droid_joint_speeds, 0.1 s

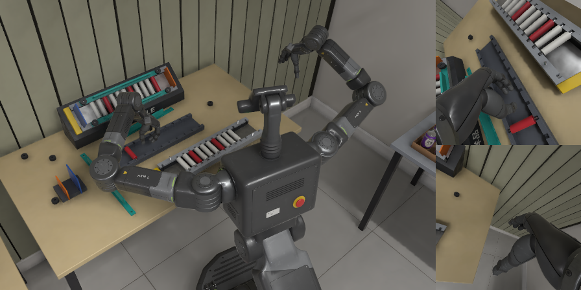R joints 120 71 -71 105 -94 94 -148, 474 -367 268, 0 0 -100, 100 0 0, 96, tips 15 -12 123, 21 106 124, 4 106 125, -13 107 122, -28 104 102. L joints 95 53 -75 91 101 -86 -39, 511 259 74, -6 27 -96, -21 94 28, 25, tips 15 -27 124, 24 -67 125, 6 -66 125, -10 -40 66, -21 -39 60. Torso joints 186. Base. Camera -657 584 1260, 61 -34 -71, -46 -89 3

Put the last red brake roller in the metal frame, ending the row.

[-0.08, 0.03, -0.04, 0.04, -0.02, -0.08, 0.01, 0.00, 0.000, 0.000, 0.000, 0.000, 0.000, 0.000, 0.000, 0.000, 0.000, 0.000, 0.000, 0.000, 0.000, 0.000, 0.000, -0.34, 0.17, 0.21, -0.46, 0.08, -0.01, -0.67, 0.74, 0.000, 0.000, 0.000, 0.000, 0.000, 0.000, 0.000, 0.000, 0.000, 0.000, 0.000, 0.000, 0.000, 0.000, 0.000, 0.025, 0.000, 0.000, 0.00]
